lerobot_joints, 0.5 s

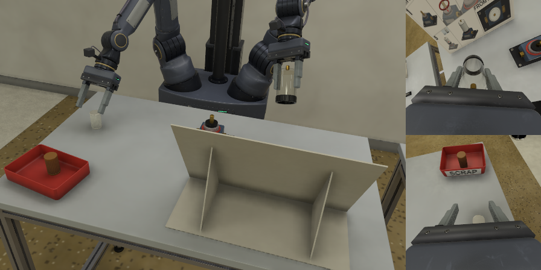R joints -45 30 -64 107 34 12 151, 570 -300 94, 67 -14 -73, -20 -98 0, 72. L joints -34 0 -26 101 -37 48 166, 502 278 225, 60 11 -79, -41 -81 -42, 53. Torso joints 455. Base. Camera 1467 231 668, -82 -16 -56, -22 97 5
{"right_j1.pos": -45.0, "right_j2.pos": 30.4, "right_j3.pos": -63.5, "right_j4.pos": 106.5, "right_j5.pos": 33.5, "right_j6.pos": 12.3, "right_j7.pos": 150.7, "right_grip.pos": 66, "left_j1.pos": -34.0, "left_j2.pos": 0.5, "left_j3.pos": -25.8, "left_j4.pos": 100.7, "left_j5.pos": -37.4, "left_j6.pos": 47.8, "left_j7.pos": 165.6, "left_grip.pos": 48, "t1.pos": 454.6, "forward.pos": 0.0, "left.pos": 0.0, "turn_left.pos": 0.0}

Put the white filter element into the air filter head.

{"right_j1.pos": -55.2, "right_j2.pos": 25.5, "right_j3.pos": -72.1, "right_j4.pos": 117.2, "right_j5.pos": 31.8, "right_j6.pos": 8.4, "right_j7.pos": 150.4, "right_grip.pos": 66, "left_j1.pos": -34.0, "left_j2.pos": 0.5, "left_j3.pos": -25.8, "left_j4.pos": 100.7, "left_j5.pos": -37.5, "left_j6.pos": 47.7, "left_j7.pos": 165.6, "left_grip.pos": 39, "t1.pos": 454.6, "forward.pos": -0.1, "left.pos": 0.1, "turn_left.pos": 0.0}
